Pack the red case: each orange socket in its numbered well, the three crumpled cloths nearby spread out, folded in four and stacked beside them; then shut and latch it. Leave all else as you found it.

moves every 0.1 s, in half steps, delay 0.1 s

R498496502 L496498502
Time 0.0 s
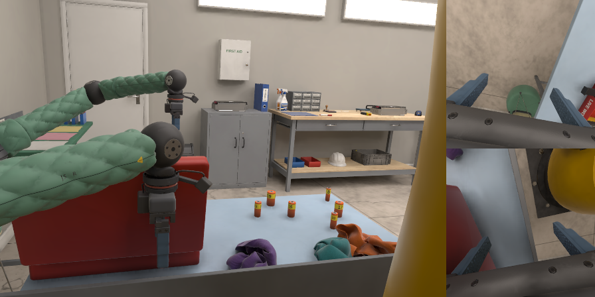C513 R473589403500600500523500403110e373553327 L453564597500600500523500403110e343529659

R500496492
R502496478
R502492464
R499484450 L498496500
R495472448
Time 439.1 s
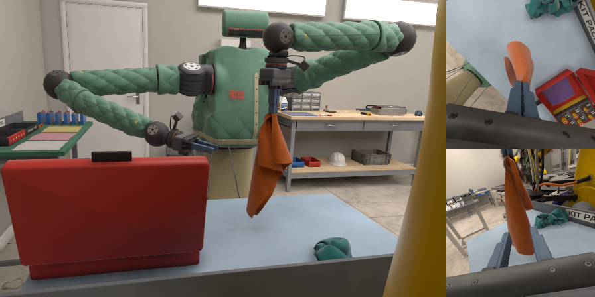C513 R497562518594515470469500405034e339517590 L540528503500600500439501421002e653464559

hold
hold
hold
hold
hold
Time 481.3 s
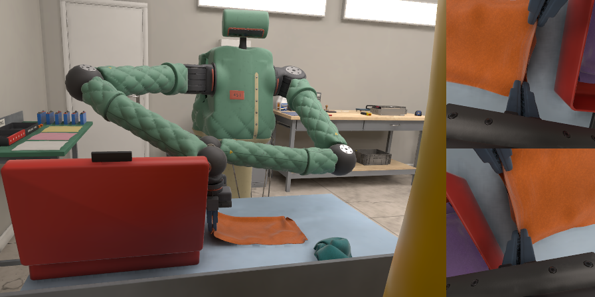C513 R498614480504599509599495510003e390510526 L495614506507598481401505490002e612572551

R502482496496498500500 L500482496
R502486498 L502486500
L502492502
L502496502500498500500
hold
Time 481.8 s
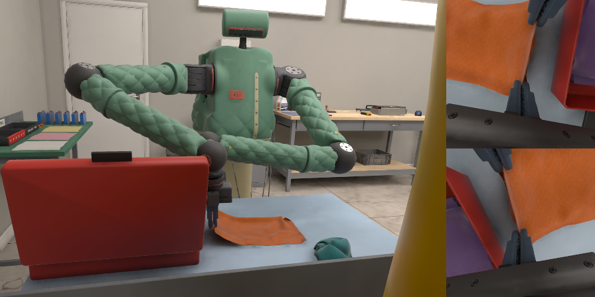C513 R498611479505600508599495511003e390509526 L495611505508598480401506489002e611571550

hold
hold
hold
R504496504
hold
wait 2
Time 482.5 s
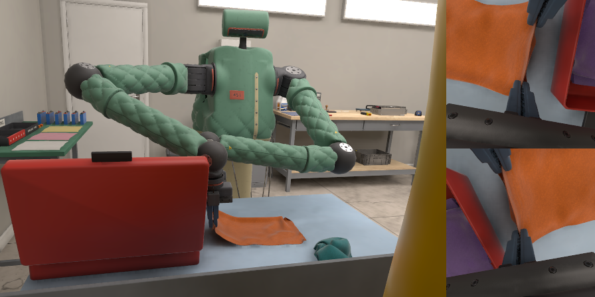C513 R498611479505600508599495511003e390509526 L495611505508598480401506489002e611571550

R500492500 L500494500
R498488498498500500500 L496488498498500502500
R495482493496498500500 L492480495496498502500
R491476491494498501500 L489474491496498500500
R489468489494498501500e498488502 L487470489496498500500
R489466487494498499500e498486502 L485466487494496499500
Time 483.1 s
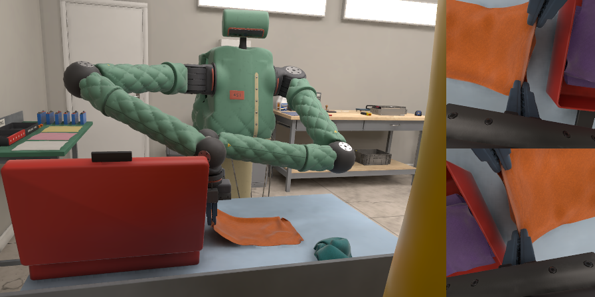C513 R496608477504600505599495512003e388506527 L493607503508597478401505488002e609569548

R487464483492496499500 L485464485494496499500
R487466485492496499500 L487464487494498499500e479478484
R489466487494498499500 L487468489494498499500e481480486
R493470489496498500500 L487470489e481484488
R495478493496498500500 L493478493498498500500
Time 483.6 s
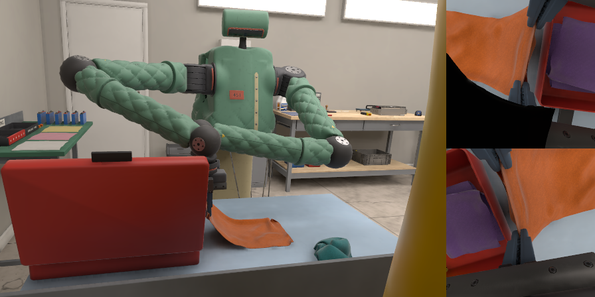C513 R493599472505600499599495515003e384502530 L489599499509596473401505485002e604563545

R496486496 L496484498498498500500
hold
hold
R502496502 L502498502
hold
hold
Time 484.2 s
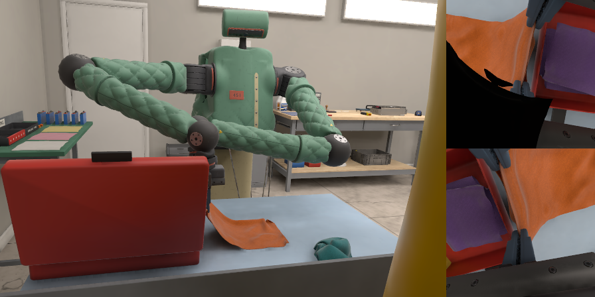C513 R492597471505600498599495516003e384502531 L487597498510596472401505484002e603562544

hold
hold
hold
L502494504
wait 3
R496494500498500502500 L496494500500498502500
R486490497 L486492497498498504500
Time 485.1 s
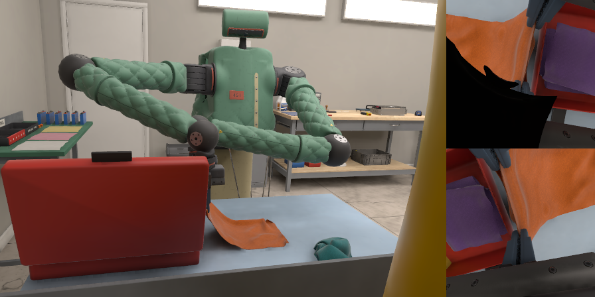C513 R491597471505600497599496516003e383502531 L487597498509596472401505484002e603562544

R474486494497498506500 L472486494497498506500
R465482491497496508500 L462482493497498508500
R457478486497496510500 L453478488497498510500
R453476484497498510500e491488507 L451476486497498510500
R449474484497498510500 L447474483497498510500
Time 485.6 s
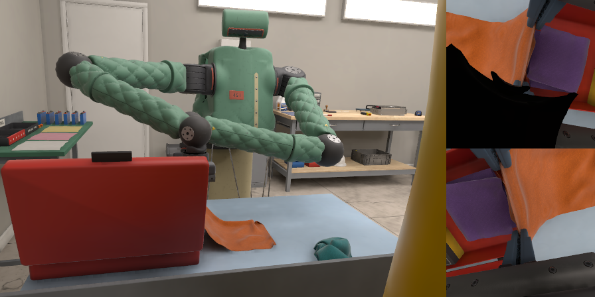C513 R481593468499600495598502518003e379499534 L476593494503595470402498482002e595562543

R449474483495496510500 L447474483495496512500e455490492
R451478486495496512500 L447476485495496512500
R451476486497498512500 L449476485497498512500
R451476486497498512500 L449476487497498512500
R453478486497498512500 L451476488497498512500
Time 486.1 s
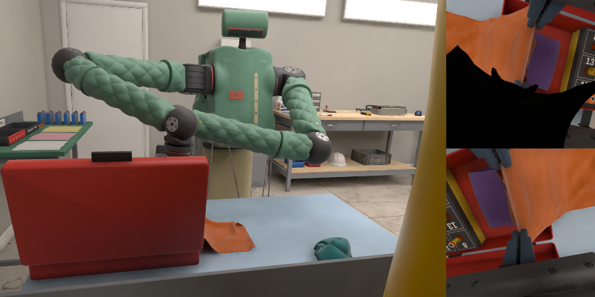C513 R467587463490599492597512521003e375496538 L462587489495595468403488479002e584560541

R453480488497498512500e500490502 L451480490495498512500
R455482490495498514500 L455484490495500512500
R455484492495500514500 L455484492497500514500e466498503
R457486492497500514500 L456484494497500514500
R457486492497500514500 L454486494497500514500
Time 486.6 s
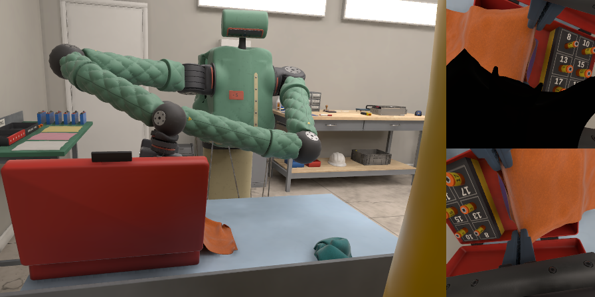C513 R454583459478597489595523521003e372493542 L449583486485592465405476479002e575560542

R457488492497500514500 L454488494497500514500
R457488492497500514500 L456486494497500514500
R457488492497500514500 L456486494497500514500
R459490492497500514500 L458490494497500514500
R458492494497500514500 L458492494497500516500e469506505
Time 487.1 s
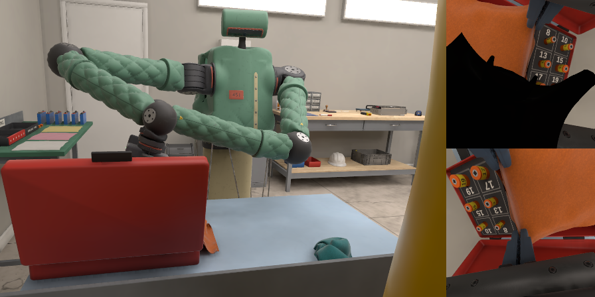C513 R442581457467593487591535520003e369493544 L436581483474589463409465480002e567562543

R462496495497500514500 L462496495497500516500
R464498495495500514500 L464500497497500514500
R464500495495500514500 L464500497495500514500
R464500497497500514500e509500491 L464500497495500514500
R464500497497500516500e509498491 L464500497497500516500
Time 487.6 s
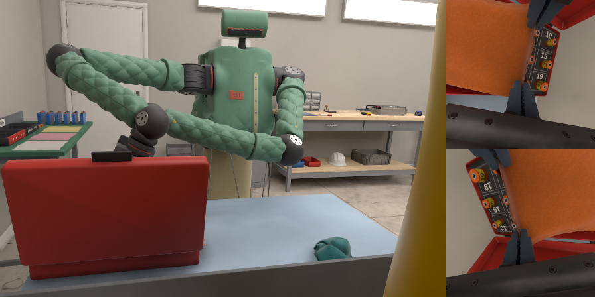C513 R431582455455588484586547519003e368493545 L426582481463584460414453481002e562565545

R464500495497500514500e509502491 L464500497497500516500
R468500495497500512500 L468502497497500514500
R472498498497500512500 L472500498497500512500
R480498498497500510500 L480496500497500508500
R488498499497500506500 L488496503497500506500
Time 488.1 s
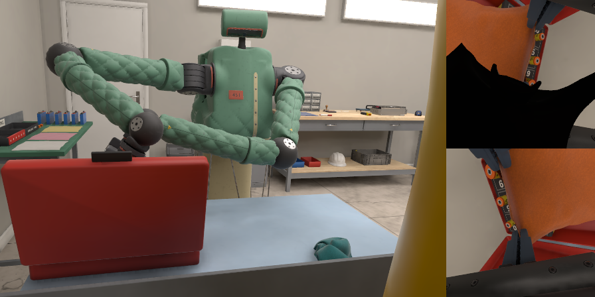C513 R422583453446582482580557517003e367492546 L417582480454578458420443482002e557568548

R496496502
hold
L502496502
hold
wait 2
R504500502 L506500505
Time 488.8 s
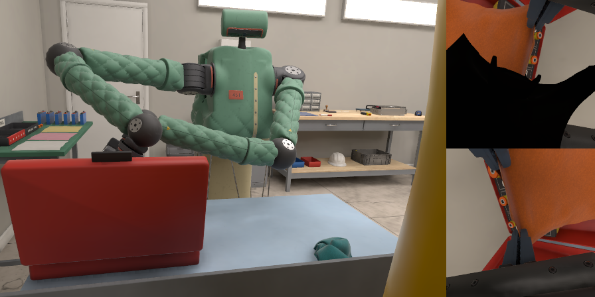C513 R422583453446582482580557517003e367492546 L416583479453577458420442482002e557568548

R510504505500500500500 L510504505500500498500
R518510506500500498500 L518510506502500496500
R524516506500500496500 L523514508503502494500
R530520507503500494500 L529520509503502494500e510502499
R534520507503500494500 L531522509503500494500e512502499
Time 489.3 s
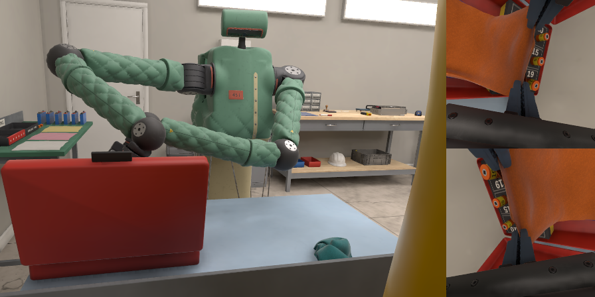C513 R427587454448584483582554518003e369494544 L421587480456580459418446482002e561570548

R535520509501500494500 L533520509503500494500
R537520509501500492500 L537520509501500492500
R539516509501500492500 L539516509501500492500
R541512510499498492500 L543514510503500492500
R543512510499498492500e524506478 L545512512503500494500
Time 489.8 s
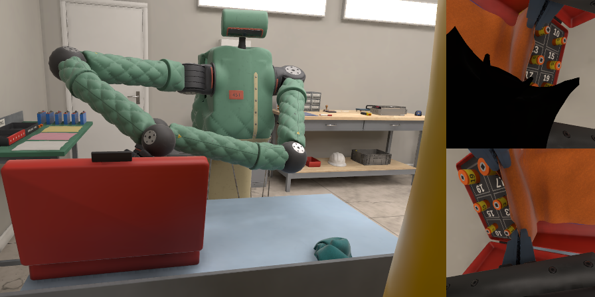C513 R437593456454587484585549519003e372496540 L431593482462583460414452481002e568572548

R545512510499500494500 L543512512501500494500e526502498
R547514510501500494500 L545514510501500494500
R545516510501498494500 L545514510503502494500
R543518510498498496500 L545518510
R543516510498500496500 L543516510500500496500
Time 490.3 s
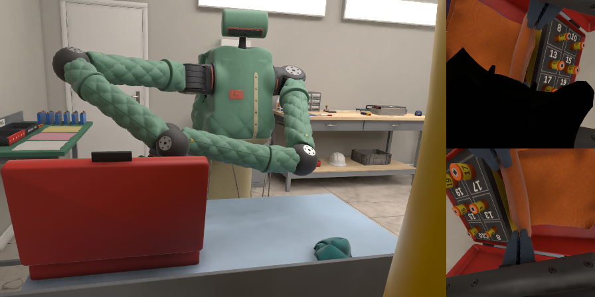C513 R449598458459589483588544519003e378497535 L443598484465585461412456481002e579574549

R541518510498500496500 L541518510500500496500
R541520510 L539520511
R537520509498498498500 L537522509502500498500e524508504
R533522509498498498500 L533522509
R532522507 L531522509500500496500
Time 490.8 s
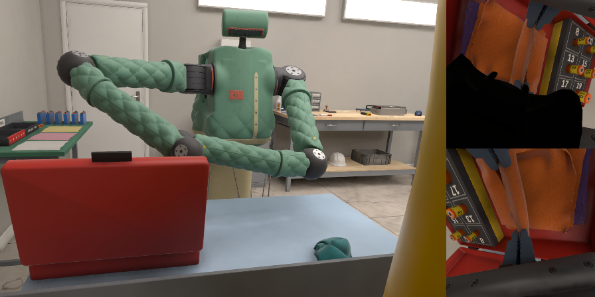C513 R459604460461590482589542519003e383500531 L453604486467587462411458481002e588578550

R528522506498500498500 L527522508
R524520506 L524518506
R522520506498498498500 L521518508
R520518506 L517516508
R516520505e526514482 L516516505
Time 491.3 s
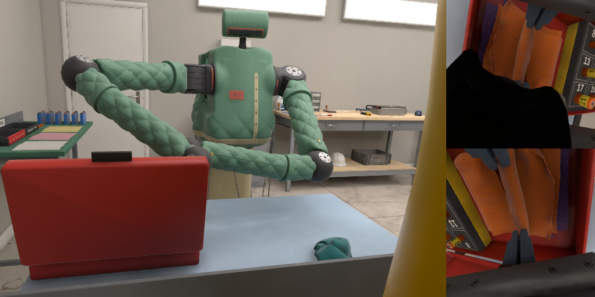C513 R465611461462591481589541520003e388504528 L459610487469587462411459481002e593581553

R514518505 L514514505
R512514505 L514512505
R508510505 L510508505
R506504503 L506502505
hold
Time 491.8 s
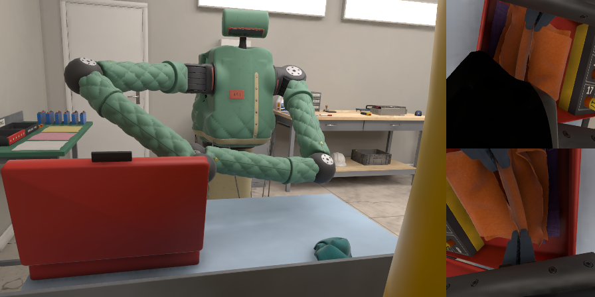C513 R467615461462591481589541520003e390505526 L462614488469587462411459481002e596583555

L502498504
hold
hold
hold
R502496502500500500511 L502496502500500500511
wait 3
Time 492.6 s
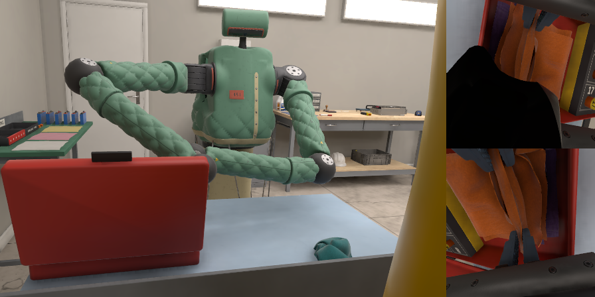C513 R468615461462591481589541520014e390505526 L462614488469587462411459481013e596583555

hold
hold
R502498502
R504498502500500496500 L504496502500500496500
R508498503501500490500 L508496505501500490500
R512500505504502482500 L512498505503500484500
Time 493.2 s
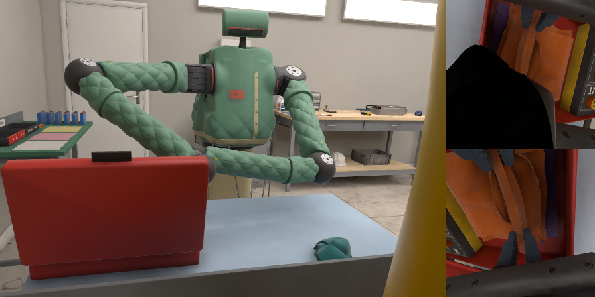C513 R468616461467593482591536520014e389506526 L463614488473589463409464481013e595582554

R518502506506500478500 L516498505504500478500e478472478
R520504506506500474500 L518498506504498474500e474464474
R518502506504500474500 L520496504506498474500
R518500504504500474500 L518498506506500474500
R518500506504500474500 L518498506506500474500
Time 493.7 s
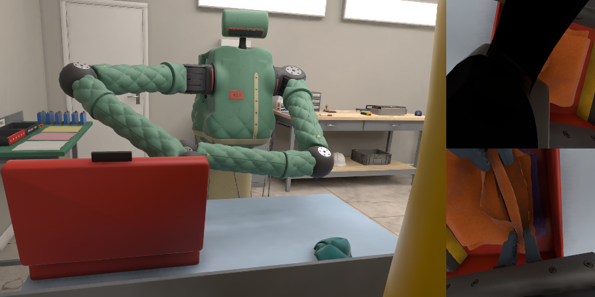C513 R473617462487598487597515521014e383509531 L467615488492594466404484479013e590574548

R518500506504500474500e487518511 L517496508506500474500
R516498505506500474500e489516509 L516494505504500474500
R512490505504500480500e491510507 L512488505504500480500
R509484507501500488500 L510486505503500488500
R508470505501500494500 L506474503501500494500
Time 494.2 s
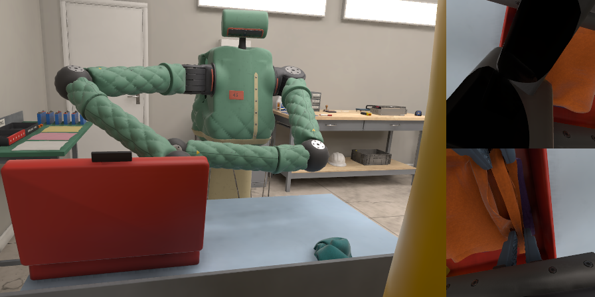C513 R476616463507599490598495521014e378511535 L470613489511595471402505479013e585567545

R504468502 L504474504
R502466502 L502472504
R500466502 L500472502
R498462502 L496468502500500502500
R494460501500500504500 L494466501500500504500
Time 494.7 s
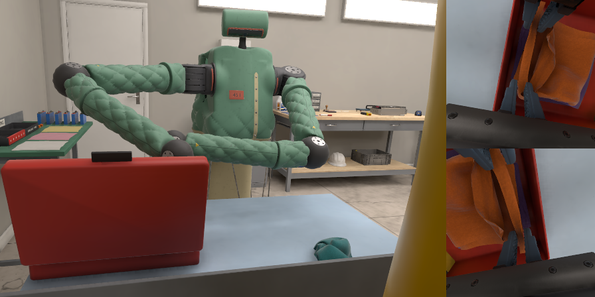C513 R476607463507599490598495521014e375508537 L470605489511595471402504479013e584565543

R490456501499500506500 L490460503499500506500
R486454501499500508500 L486456505497500506500e487484493
R484452501499500508500 L484456505497500508500e487484493
R484454499497500508500 L484458503499500508500
R490464499497500506500e504488496 L488470503499500506500
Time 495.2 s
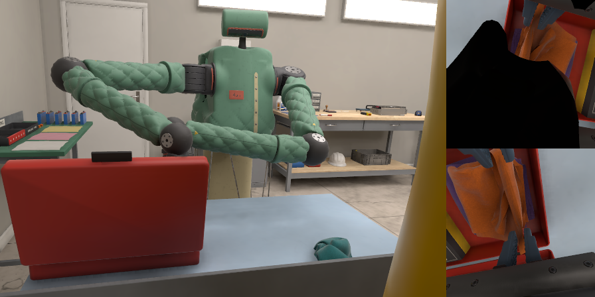C513 R472596462501599489598501521014e373503539 L466596490505595470402498479013e583561542

R494474501500500504500e507490495 L492478503498500504500
R498486502 L498486502
R500494502500500502500
hold
hold
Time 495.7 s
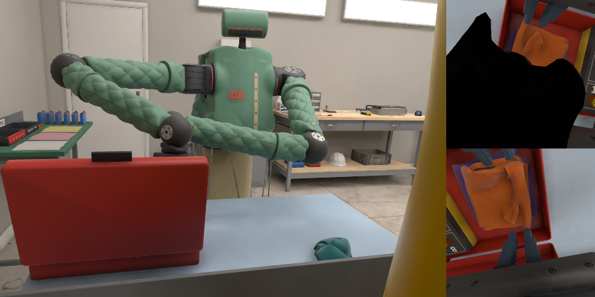C513 R471593462499599489598503521014e373501539 L465593490504595469402497479013e583561542

R502496504
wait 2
R500502502500504500515 L498500502500502500532
R494508499500508500500 L492504499500504500500
R486516499502514498500 L482510498500506500500
R480524498502520498500 L474516496500508498500
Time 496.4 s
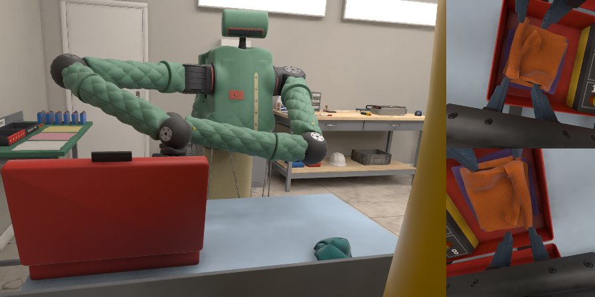C513 R468597461499600490599502513029e373502540 L462595489503595469402497482045e581561542

R476530496502524498500 L468520495498512498500
R474534494502528498500 L464522495498514498500
R474534496502528498500 L466522493498512498500
R476534496502526498500 L468522493498512498500
R480530496502520498500 L476522496500510500500e468498501
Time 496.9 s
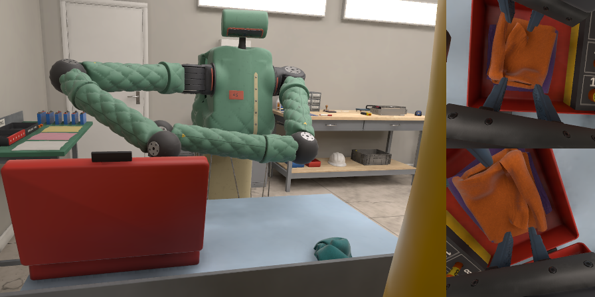C513 R462606459499600493600501490029e372507540 L453602486502595468400499493045e573561542

R488528499500514498500e511510489 L484522499500506500500
R494524499500508500500e511510491 L492522501
R498518502500504500500 L498522502500502500500
R500520504 L500524502
R502522502 L500524502
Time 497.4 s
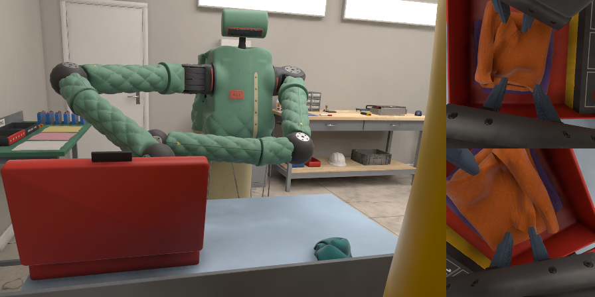C513 R460613459499600494599500483029e372509540 L451609486501595468400500496045e570562543

R502522502 L502524502
R502518502 L504522502
R502516502 L502520502
R502514504 L502518502
R500510504 L502512502
